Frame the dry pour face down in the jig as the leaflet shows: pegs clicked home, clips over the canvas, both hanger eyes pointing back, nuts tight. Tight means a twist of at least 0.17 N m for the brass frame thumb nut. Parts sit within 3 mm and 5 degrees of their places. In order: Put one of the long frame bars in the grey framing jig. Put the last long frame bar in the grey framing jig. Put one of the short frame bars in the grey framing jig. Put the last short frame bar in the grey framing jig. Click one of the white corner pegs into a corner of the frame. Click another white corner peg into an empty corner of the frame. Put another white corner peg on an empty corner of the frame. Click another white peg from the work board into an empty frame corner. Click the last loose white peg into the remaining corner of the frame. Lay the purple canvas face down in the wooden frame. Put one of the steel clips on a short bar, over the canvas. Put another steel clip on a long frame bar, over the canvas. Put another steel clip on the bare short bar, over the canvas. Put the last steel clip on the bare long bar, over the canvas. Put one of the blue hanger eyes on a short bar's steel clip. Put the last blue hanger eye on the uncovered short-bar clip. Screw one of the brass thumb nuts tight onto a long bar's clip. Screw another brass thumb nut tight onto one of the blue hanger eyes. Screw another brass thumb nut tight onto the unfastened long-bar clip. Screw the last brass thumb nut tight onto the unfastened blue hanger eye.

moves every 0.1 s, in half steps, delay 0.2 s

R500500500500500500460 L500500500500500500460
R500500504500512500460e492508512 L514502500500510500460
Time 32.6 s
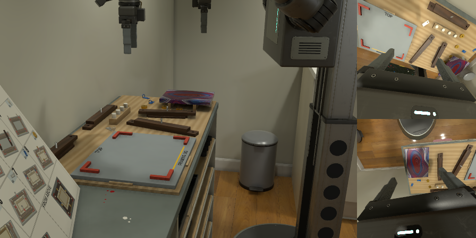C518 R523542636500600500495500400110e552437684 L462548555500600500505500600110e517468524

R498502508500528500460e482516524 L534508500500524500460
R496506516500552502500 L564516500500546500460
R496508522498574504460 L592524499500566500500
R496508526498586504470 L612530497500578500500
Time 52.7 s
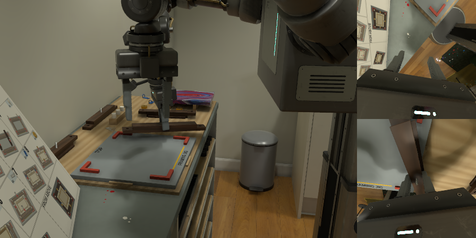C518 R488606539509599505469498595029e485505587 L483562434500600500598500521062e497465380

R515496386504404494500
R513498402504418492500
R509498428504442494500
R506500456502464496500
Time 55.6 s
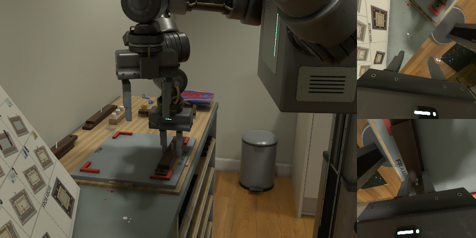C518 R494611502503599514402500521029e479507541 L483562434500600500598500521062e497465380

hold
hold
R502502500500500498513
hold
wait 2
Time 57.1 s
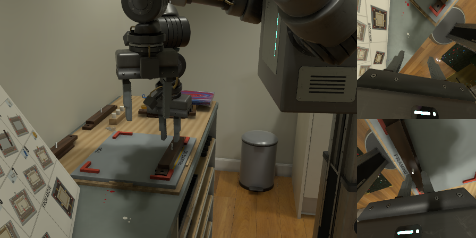C518 R492600506502599513407497537026e479500546 L483562434500600500598500521062e497465380

R449498572500602516500
R449502574498604516500
R449502574498604516500
R449502576498606516500e515506578
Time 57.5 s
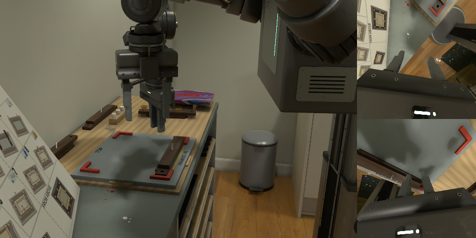C518 R483598519500599511451490586026e480498561 L483562434500600500598500521062e497465380

R449504574498606516500e517504572
R449502572496604514500
R449502574496606514500
R451502574494604514500
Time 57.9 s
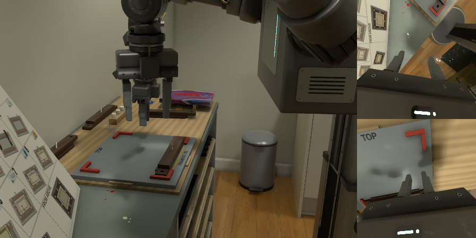C518 R471599536497600509533492594026e484500581 L483562434500600500598500521062e497465380

R451502572494604514500
R449502574494606514500
R449502574492606512500e522512546
R449502574492606512500
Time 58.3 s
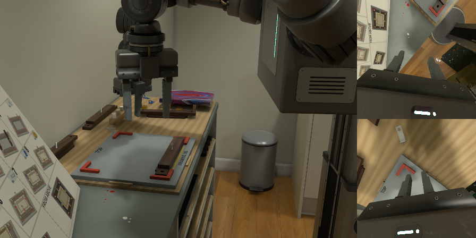C518 R460599551495600508589501546026e488504594 L483562434500600500598500521062e497465380

R447502574490606512500
R449504572490604512500
R449502572490604512500
R449500574490604510500
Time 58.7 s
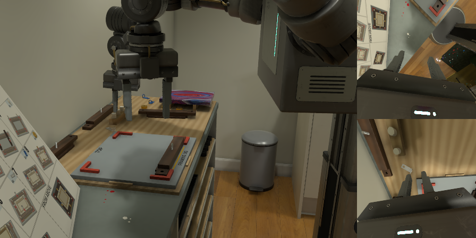C518 R451600564492600506598509481026e492507601 L483562434500600500598500521062e497465380

R449502574488604510500e514516522
R449502572488604510500e510516516
R449502572488604510500e506516510
R454502570486600508500
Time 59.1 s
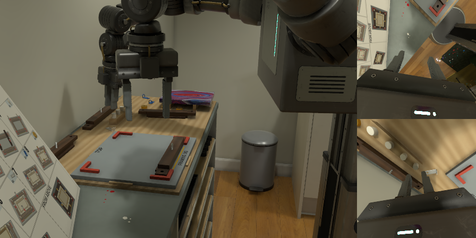C518 R440600579490599505558510419026e495511606 L483562434500600500598500521062e497465380

R456500564486592508500
R468500550490570506500
R478500530494546504500
R488500514498522502500
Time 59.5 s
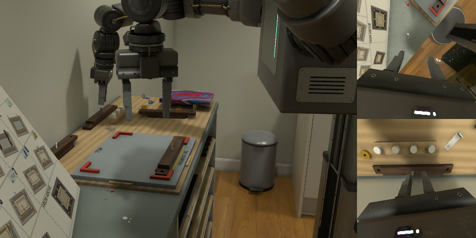C518 R430601594487599503488501401026e495516607 L483562434500600500598500521062e497465380

R496500504500506502500
hold
hold
hold
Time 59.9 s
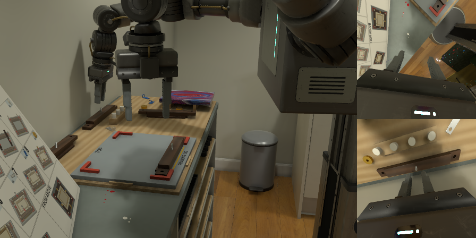C518 R428601596486599503479500402026e495517607 L483562434500600500598500521062e497465380

R502516498
R502532496
R502540498
R502536500
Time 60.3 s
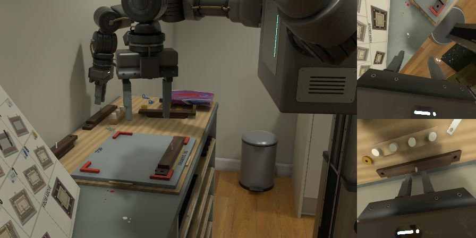C518 R429603595486599503479500402026e495517607 L483562434500600500598500521062e497465380

R502522500
hold
hold
R500500500500500500474
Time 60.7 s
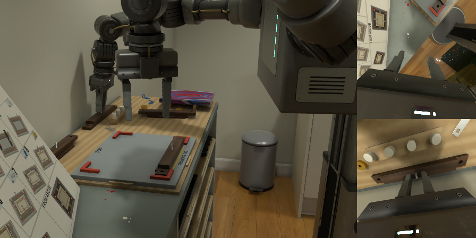C518 R429609595486599503479500402026e494522606 L483562434500600500598500521062e497465380

R500500500
hold
hold
hold
hold
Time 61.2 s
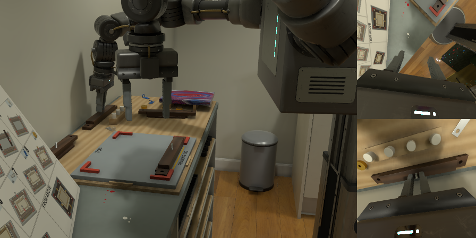C518 R429609595486599503479500402009e494522606 L483562434500600500598500521062e497465380

hold
hold
R502478498
R504458494500494500500
R510442480502480498500e502456504 Le498500500
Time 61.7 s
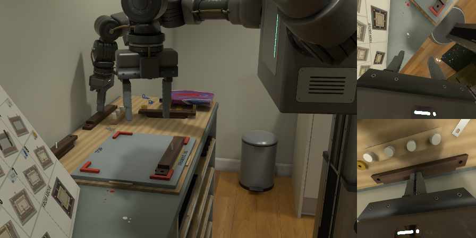C518 R429608595486599503479500402005e495521606 L483562434500600500598500521062e497465380

R520440460504462496500e502444500
R536456434508436492500e498444492 Le500498500
R551476412510414488500e494458488
R557490396508400488500e484468474
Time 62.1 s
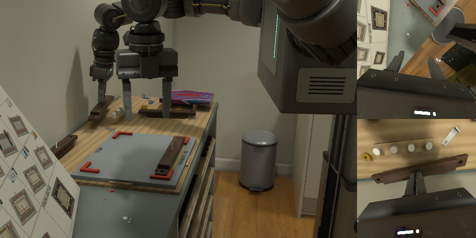C518 R433597588488599503505503400005e495511607 L483562434500600500598500521062e497465380

R561500392508394486500
R561502388506390486500
R559500388504388486500
R549500390500388486500
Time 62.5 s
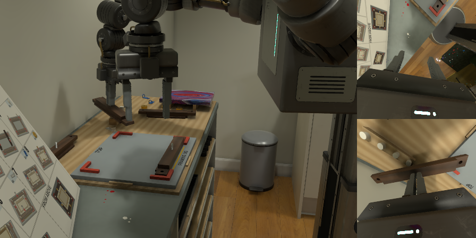C518 R444596569494600503564506424005e493507603 L483562434500600500598500521062e497465380

R537500392498388488500e467478428
R519502398498392488500e467480422
R505500404496392488500e467486412
R495500404494388488500e469492404
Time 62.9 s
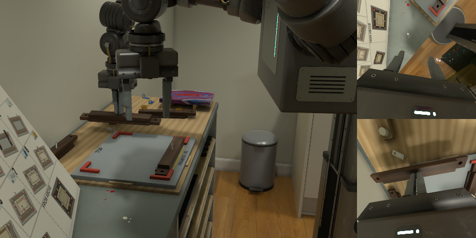C518 R453597545502600502600498502005e486502587 L483562434500600500598500521062e497465380

R489500406492390490500
R489502404490390490500
R491502408488394490500
R493508424488410492500
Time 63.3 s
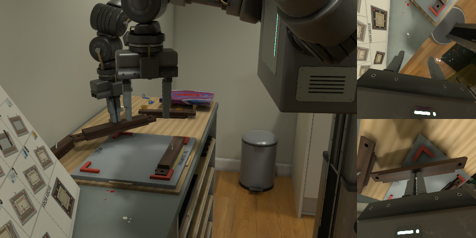C518 R452597528509600502576492565005e481501573 L483562434500600500598500521062e497465380

R494512442490430494500
R496516466494458496500
R498516484496480498500
hold
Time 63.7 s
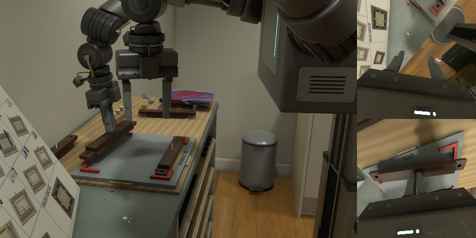C518 R451599513514599501526495596005e479501555 L483562434500600500598500521062e497465380

hold
hold
hold
hold
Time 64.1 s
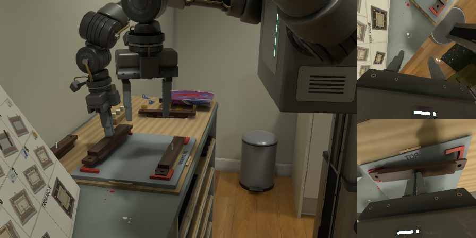C518 R451601512515599501521496598005e479503552 L483562434500600500598500521062e497465380

R500500500
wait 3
R502502500500496500500
R502508500500492498500
R500514500500488498500
R500516500498486498500
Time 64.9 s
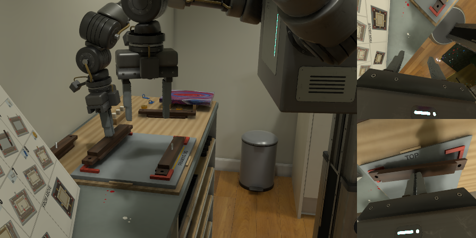C518 R451601512515599501520496598005e479503551 L483562434500600500598500521062e497465380

R500512498500490498500
R500506496500496498500
R500506496498500500500
R500508498494500502500
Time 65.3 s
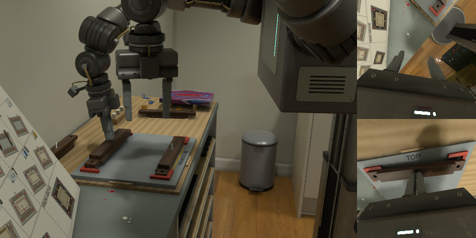C518 R451604512516599501512497599005e478505550 L483562434500600500598500521062e497465380

R500510502
R498510506498500500500
R496508506
R494510506
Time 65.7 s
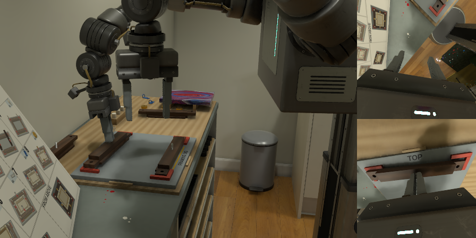C518 R451605511515599497512501599005e478506553 L483562434500600500598500521062e497465380

hold
hold
R498504504504500500500
R498496504
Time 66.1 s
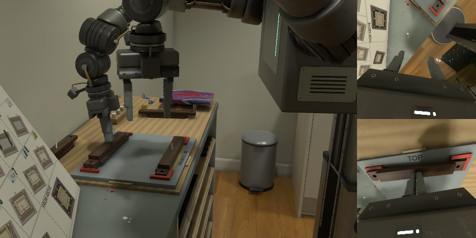C518 R450605511516599497512501599005e478506553 L483562434500600500598500521062e497465380

R502486504506502500500
R506478502508502498500
R506478500
R504484500504500500500
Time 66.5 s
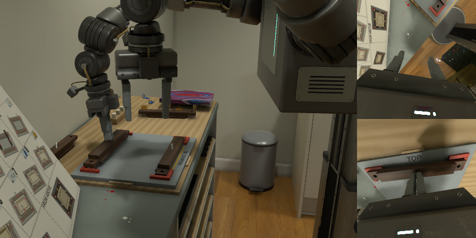C518 R450603512516599500513498599005e479504551 L482562434500600500598500521062e497465380

R502492500
hold
hold
hold
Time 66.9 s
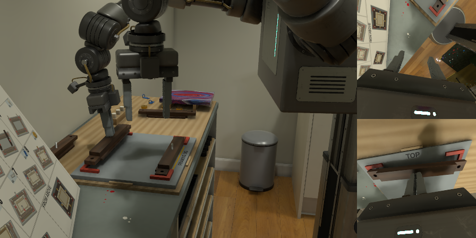C518 R451601512516599502513496599005e479503550 L483562434500600500598500521062e497465380

hold
hold
hold
hold
R500502500500498498500
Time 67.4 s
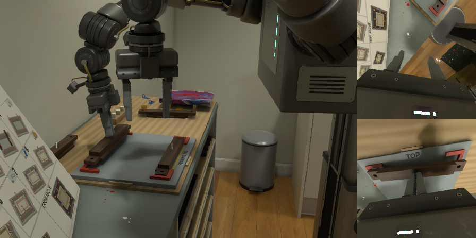C518 R451601512516599502513496599005e479503550 L483562434500600500598500521062e497465380

R500508500500496498500
R500512500498496498500
R500516500498496498500
R498510498
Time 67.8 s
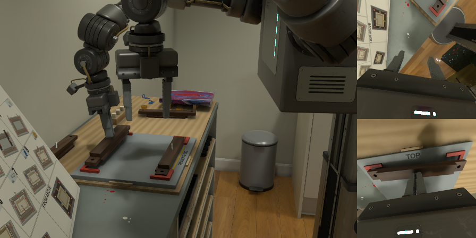C518 R451602512517599502511496599005e479503549 L483562434500600500598500521062e497465380

R498504494
R500504496496500502500
R502508498492500502500
R500508500
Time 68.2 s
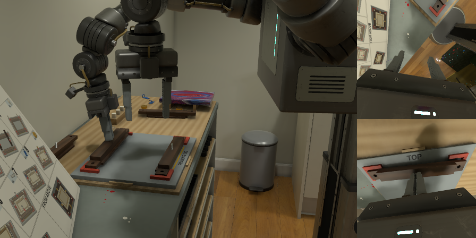C518 R450604511518598502509497600005e478505548 L483562434500600500598500521062e497465380

R498506502
R496504502
R496502502
hold
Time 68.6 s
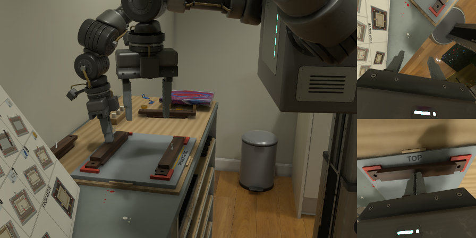C518 R450606512517598498509500600005e478506551 L483562434500600500598500521062e497465380

R498500502
hold
hold
hold
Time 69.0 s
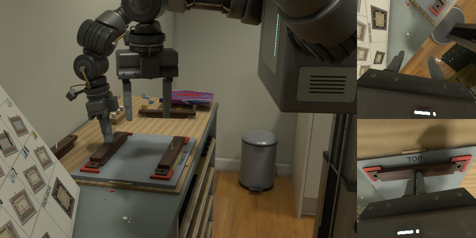C518 R450606512518598498509500600005e478507551 L483562434500600500598500521062e497465380

R498500502500500502514
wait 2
R498500500500500500500
R500500500
hold
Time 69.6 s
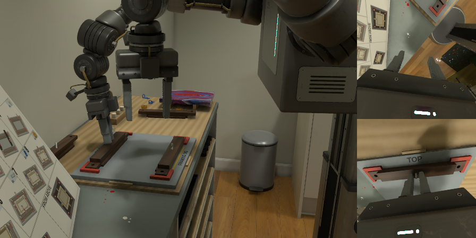C518 R450606512517599498509500600019e478507551 L483562434500600500598500521062e497465380

hold
hold
R500482502
R502462504500504500534
R508446516504518500500
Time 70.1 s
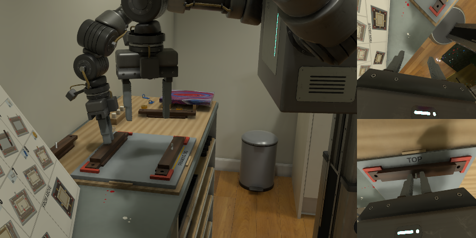C518 R450606512517599498509500600019e478506552 L483562434500600500598500521062e497465380

R518446534506536502500
R530462562510560502500
R537484582512580502500e515492600
R543500598514596502500e521504610
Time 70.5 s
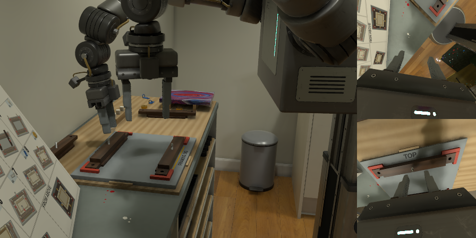C518 R451596515516599498522498598047e479500558 L483562434500600500598500521062e497465380

R547508604514604502500e529512616
R549512606514608502500e537516616
R551512606514610502500
R549510604512608504500
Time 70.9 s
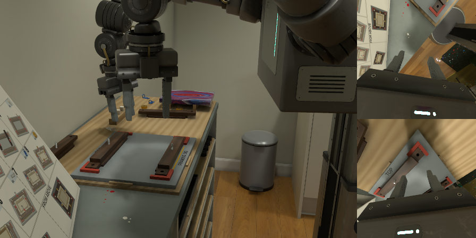C518 R461596537512599498582491557053e485501587 L483562434500600500598500521062e497465380

R549510606512608504500
R549512608510610504500
R549512606508608502500e571508591
R549512606508610504500e575494583
